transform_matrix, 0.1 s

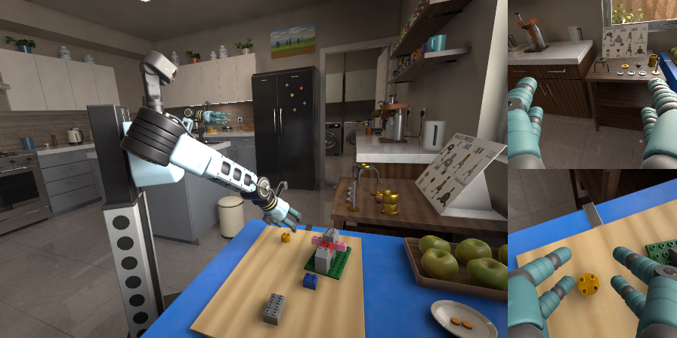R 458 -309 75, 58 35 -73, 52 -85 0, 42, tips 19 -29 131, 19 29 131, -19 29 131, -19 -29 131. L 377 422 423, 91 -38 -19, -40 -90 -13, 112, tips 19 66 131, 19 -66 131, -19 -66 131, -19 66 131. Base. Camera 180 -997 439, 23 95 -23, 97 -25 -6
right matrix: 0.627 0.519 0.581 0.458 0.382 -0.855 0.351 -0.309 0.679 0.002 -0.734 0.075; gripper: 0.042; thumb: 0.019 -0.029 0.131; index: 0.019 0.029 0.131; middle: -0.019 0.029 0.131; ring: -0.019 -0.029 0.131
left matrix: 0.120 -0.404 0.907 0.377 -0.199 -0.905 -0.377 0.422 0.973 -0.135 -0.189 0.423; gripper: 0.112; thumb: 0.019 0.066 0.131; index: 0.019 -0.066 0.131; middle: -0.019 -0.066 0.131; ring: -0.019 0.066 0.131
base: 0.000 0.000 0.000

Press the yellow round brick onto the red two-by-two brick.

right matrix: 0.625 0.518 0.584 0.454 0.378 -0.855 0.354 -0.305 0.683 0.000 -0.730 0.069; gripper: 0.043; index: 0.019 0.030 0.131; middle: -0.019 0.030 0.131; ring: -0.019 -0.030 0.131
left matrix: 0.119 -0.404 0.907 0.377 -0.199 -0.905 -0.377 0.422 0.973 -0.136 -0.188 0.424
